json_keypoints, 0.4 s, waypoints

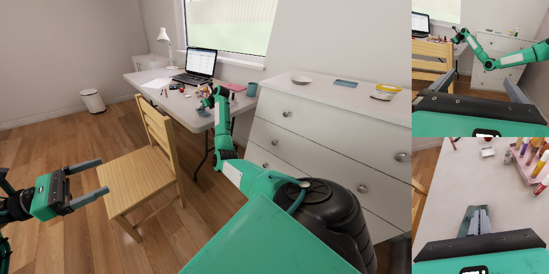R 790 -587 768, 76 2 -64, 2 -100 0, 2. L 496 22 852, -3 -100 -8, -100 3 -2, 110. Camera 121 -56 1178, 60 -50 -62, -64 -77 0
{"right": {"points": [698.0, -589.3, 845.4, 789.5, -576.1, 768.2, 790.0, -598.1, 768.1]}, "left": {"points": [499.6, 141.5, 861.5, 430.8, 24.1, 851.0, 560.7, 19.7, 853.0]}}

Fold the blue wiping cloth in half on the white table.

{"right": {"points": [696.1, -589.6, 845.7, 787.6, -575.3, 768.4, 788.1, -599.4, 768.3]}, "left": {"points": [499.5, 141.6, 861.5, 430.7, 24.2, 850.9, 560.6, 19.9, 853.1]}}
